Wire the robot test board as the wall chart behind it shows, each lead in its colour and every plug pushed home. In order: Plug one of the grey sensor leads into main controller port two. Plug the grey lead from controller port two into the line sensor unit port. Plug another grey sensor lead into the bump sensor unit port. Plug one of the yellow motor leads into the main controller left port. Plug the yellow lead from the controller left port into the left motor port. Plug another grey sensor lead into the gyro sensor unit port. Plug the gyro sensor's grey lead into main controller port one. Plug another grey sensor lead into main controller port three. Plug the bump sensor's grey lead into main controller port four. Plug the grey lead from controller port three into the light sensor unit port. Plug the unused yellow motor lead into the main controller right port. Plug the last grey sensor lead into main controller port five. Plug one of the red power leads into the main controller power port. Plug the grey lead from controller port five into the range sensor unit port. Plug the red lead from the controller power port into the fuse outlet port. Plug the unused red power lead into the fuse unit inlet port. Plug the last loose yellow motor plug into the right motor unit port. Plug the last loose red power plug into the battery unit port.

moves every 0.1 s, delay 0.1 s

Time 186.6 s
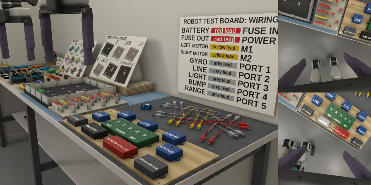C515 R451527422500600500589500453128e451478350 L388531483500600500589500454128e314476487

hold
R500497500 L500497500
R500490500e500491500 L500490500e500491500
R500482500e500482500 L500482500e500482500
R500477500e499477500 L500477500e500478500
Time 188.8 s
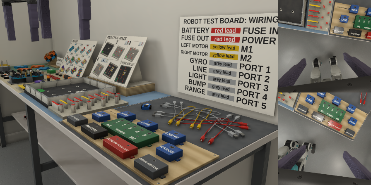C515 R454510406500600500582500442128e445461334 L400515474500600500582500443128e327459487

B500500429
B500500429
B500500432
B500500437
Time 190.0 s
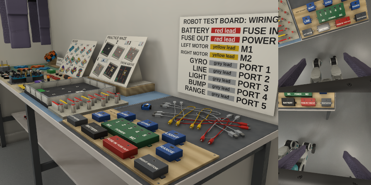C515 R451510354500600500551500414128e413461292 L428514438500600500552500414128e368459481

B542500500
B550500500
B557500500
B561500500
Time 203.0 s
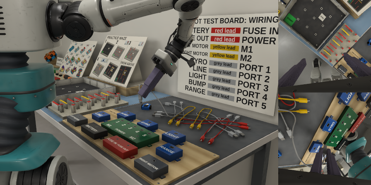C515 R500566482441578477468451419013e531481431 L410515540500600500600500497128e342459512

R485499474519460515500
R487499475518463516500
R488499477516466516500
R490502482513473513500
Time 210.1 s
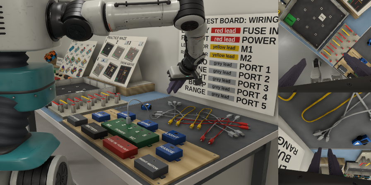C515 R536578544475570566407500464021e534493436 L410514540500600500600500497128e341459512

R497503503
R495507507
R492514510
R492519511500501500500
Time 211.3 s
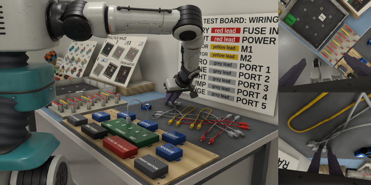C515 R533591545475571566406500465020e534501442 L410514540500600500600500497128e342459512

R503500493
hold
hold
R500500500499500500479
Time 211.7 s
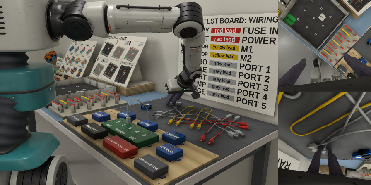C515 R534591543475571566406500465021e534499440 L410515540500600500600500497128e342459512

hold
hold
hold
hold
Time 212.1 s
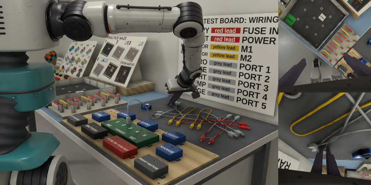C515 R534591543475571566406500465011e534499440 L410514540500600500600500497128e342459512

hold
R500496500
R500490500
R500480500
R500472499499500499500
R501468499497500498500
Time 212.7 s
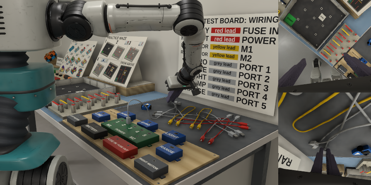C515 R534587543475571566406500465011e534496439 L410515540500600500600500497128e342459512

R500468498494499496500
R500470498491499495500
R501474498489500494500
R502483497487500492500
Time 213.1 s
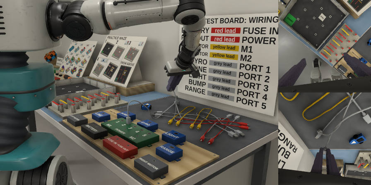C515 R534573542479578559407502464011e533489436 L410514540500600500600500497128e342459512

R502492497487499492500
R502498497487499493500
R503501497487500493500
R503502496487500493500
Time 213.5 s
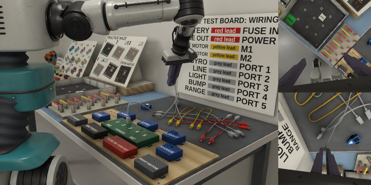C515 R535568541488590543408506462011e534491439 L410515540500600500600500497128e342459512

R502501496488499493500
R501501495488499494500
R499501492489499494500
R495501489490499495500
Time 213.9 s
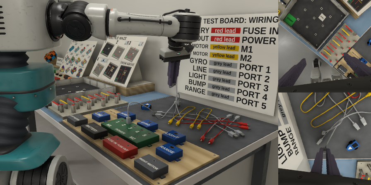C515 R536568539497597525409508460011e533505447 L410514540500600500600500497128e342459512

R492501485490499496500
R488501482491498497500
R486500480492498497500
R485500480493499498500
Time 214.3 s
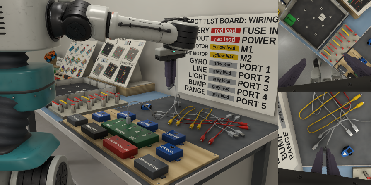C515 R533569533504599511410508457011e533509451 L410515540500600500600500497128e342459512

R484501481494499499500
R483501481494498499500
R483500482495498498500
R483500482496499498500
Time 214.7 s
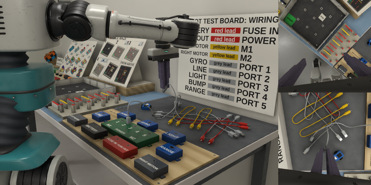C515 R526569524507600502411507455011e533507449 L410515540500600500600500497128e342459512

R483500483496499499500
R482500484495498499500
R482500485495498498500
R481500486495499498500
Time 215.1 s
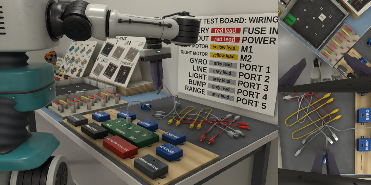C515 R519569518510599496412507453011e533506448 L410514540500600500600500497128e342459512

R481500485495499498500
R481500485494499497500
R481500486493499496500
R480500487491499495500e494516522
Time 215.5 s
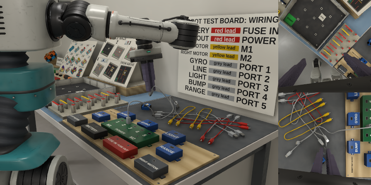C515 R510569510514598488414507450011e533510451 L410514540500600500600500497128e342459512

R480499487491498495500e495504523
R481498489491498495500e497491523
R483499490491499496500e497484523
R484500490491500496500e496482523
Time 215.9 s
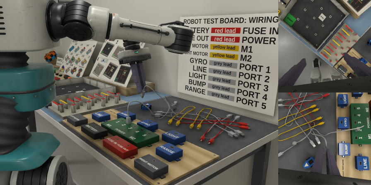C515 R501568504523594476416507447011e530512461 L410514540500600500600500497128e342459512

R482499489490500495500e492480529
R479498488490499494500e489483532
R478498489490498494500e487487532
R478498489491498495500e485492530
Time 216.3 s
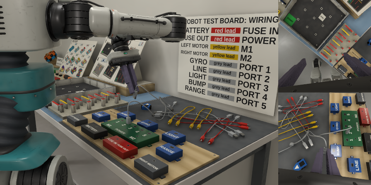C515 R494568500529589465416506445011e527504473 L410514540500600500600500497128e342459512

R478498491492499496500e484495528
R476499492493498497500e483496527
R475499492494498498500e482493526
R475499493494498498500e481491526
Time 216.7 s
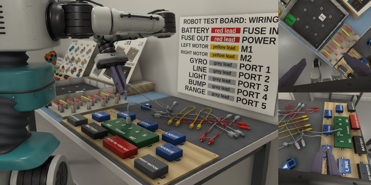C515 R483567495538580454419505442011e519501486 L410515540500600500600500497128e342458512

R475499494494498498500e478493526
R474499494495499498500e477492524 Le499498500
R475499495495499499500e476490522
R477500496496498500500e477489519
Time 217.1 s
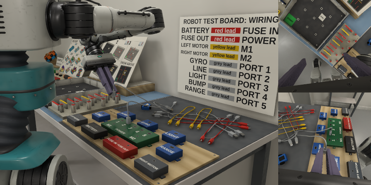C515 R472567492543574448421503439011e509497498 L410514540500600500600500497128e341458512

R481502497497499500500e478491516
R487507498498500500500e482492512
R493513499499500500500e486494509
R497515500e490497506
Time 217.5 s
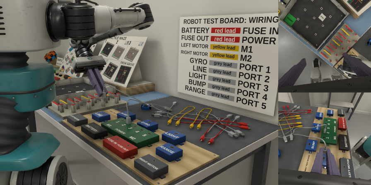C515 R463568491544571445422500437011e500493505 L410515540500600500600500497128e342459512

R499513500e495501503
R500508500
hold
hold
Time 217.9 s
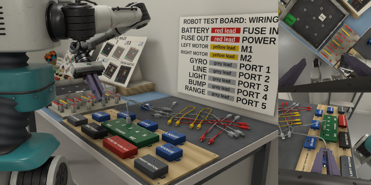C515 R462573491544571445422500437011e497493507 L410514540500600500600500497128e342459512

hold
hold
R499506501499500500500
R499511501
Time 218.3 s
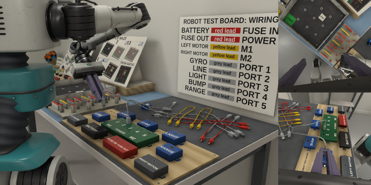C515 R463573491544571445422500437011e497493507 L410514540500600500600500497128e342459512

R499513501
R499512501
R500510500
R500509500
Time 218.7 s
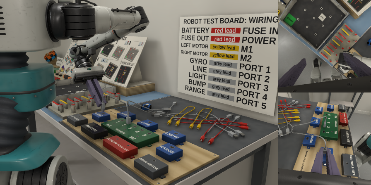C515 R462579491544571445422500437011e496496508 L410515540500600500600500497128e342459512

R500511500
R500515500
R501520499501500501500
R501524499
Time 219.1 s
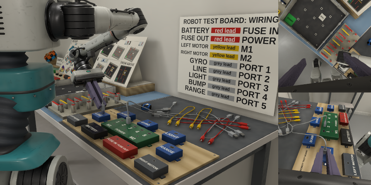C515 R462580491546568444422500437011e494498509 L410514540500600500600500497128e342458512

R501523500
hold
hold
hold
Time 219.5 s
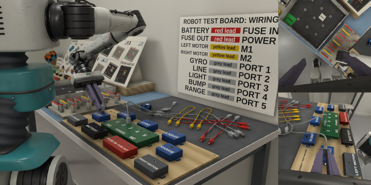C515 R462582491547568443422500437011e493500509 L410514540500600500600500497128e342459512

R501508500
R501501501
R501498501
R501497500
hold
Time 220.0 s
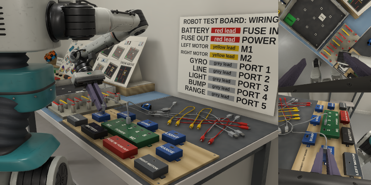C515 R463582491545570445422500437011e495499508 L410515540500600500600500497128e342459512

R499500500
R500504500
R500507500
R500505500
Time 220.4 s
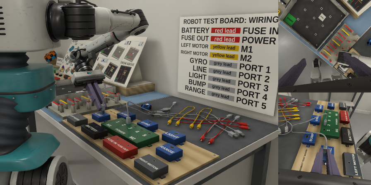C515 R462582491545570445422500437011e495499508 L410514540500600500600500497128e342459511

R500505500
hold
hold
R500502500
R500499500
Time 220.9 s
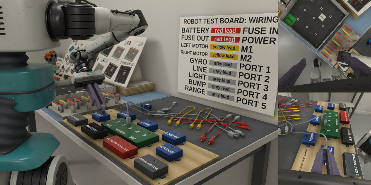C515 R462583491545570444422500437011e495499509 L410514540500600500600500497128e342459512

R500498499
R501498498
R501503499
R500507500
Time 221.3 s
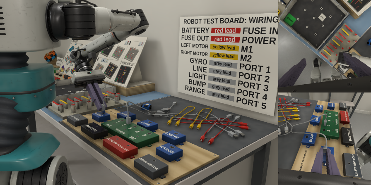C515 R463582491545571445422500437011e496499508 L410514540500600500600500497128e342459512

hold
hold
hold
R499502501497500498500
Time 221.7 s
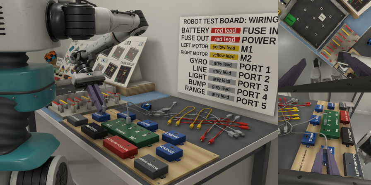C515 R463583490545570444422500437011e495500508 L410514540500600500600500497128e342459512

R499501501494500495500
R499502501495500497500
R499503500
R499503500501500500500
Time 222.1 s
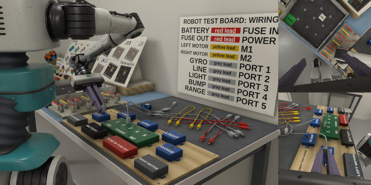C515 R463583491548563439422500437011e491502510 L410514540500600500600500497128e342459512

R499503500
hold
hold
hold
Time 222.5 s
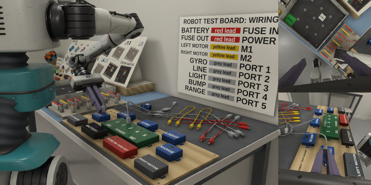C515 R463584491549563440422501437011e491502511 L410514540500600500600500497128e342459512

R499500500
R499499500500500501510
R499499500500500501506
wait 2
R500499500501500501500
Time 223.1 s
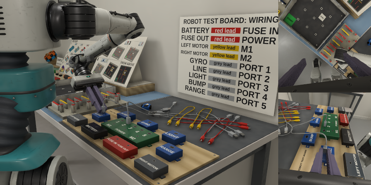C515 R463584491548564440422500437012e491502510 L410514540500600500600500497128e342459512

R500495501504500503500
R500491501506500505500
R500494500504500504500
R500498500
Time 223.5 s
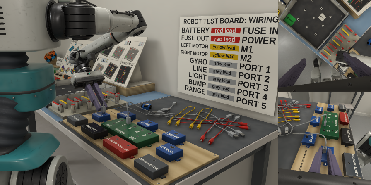C515 R462582491545569444422500437017e494499509 L410514540500600500600500497128e342459512

hold
R500500501500500500483
hold
R500500500
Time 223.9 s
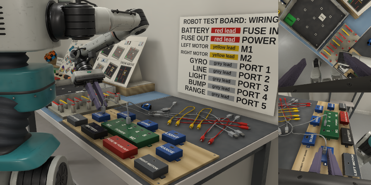C515 R462581491544570445422500437017e496498508 L410514540500600500600500497128e342459512

hold
hold
hold
R500501500
R500505500
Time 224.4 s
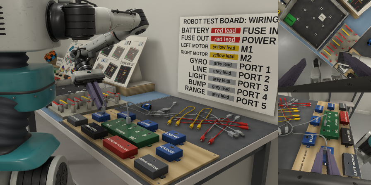C515 R462581491544570445422500437011e496498508 L410514540500600500600500497128e342459512

R500510500
R501515499
R501518499
R501518499
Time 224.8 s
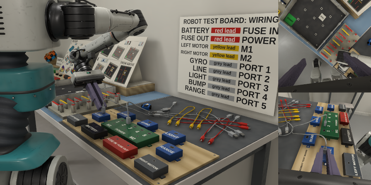C515 R462582491546568443422500437011e494500509 L410514540500600500600500497128e342458512

Re502500499
hold
hold
R501507498
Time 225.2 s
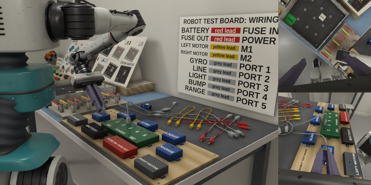C515 R462583491546568443423500437011e493500510 L410515540500600500600500497128e342459512

R501503498
R501500498
R501499498
R501498498
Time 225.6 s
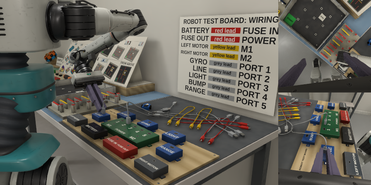C515 R462583491545570444422500437011e494499509 L410515540500600500600500497128e342459511

hold
hold
R501500498
R501501498500500499510
R501502498
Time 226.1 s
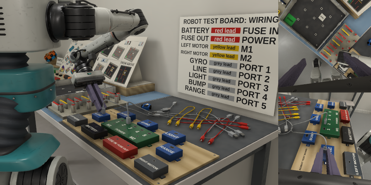C515 R462583491544571445422500437011e495498509 L410514540500600500600500497128e342459511

hold
hold
R500500501
R498497503
